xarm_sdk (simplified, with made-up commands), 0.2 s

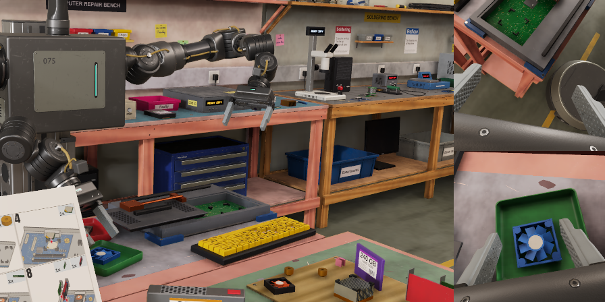R 654 -173 846, 66 29 -70, 41 -91 0, 71. L 394 426 1002, 30 -60 -74, -90 -44 0, 110. Camera 1819 -773 1327, -76 61 -22, 62 79 5
right.set_servo_cartesian([654.4, -173.4, 845.6, 179.8, -46.0, 24.2])
right.set_gripper_position(545)
left.set_servo_cartesian([394.1, 425.8, 1002.3, -180.0, -42.0, -63.7])
left.set_gripper_position(850)

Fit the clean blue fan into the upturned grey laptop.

right.set_servo_cartesian([656.1, -174.1, 824.5, 179.8, -46.1, 24.2])
left.set_servo_cartesian([394.1, 425.8, 1002.3, -180.0, -41.9, -63.6])
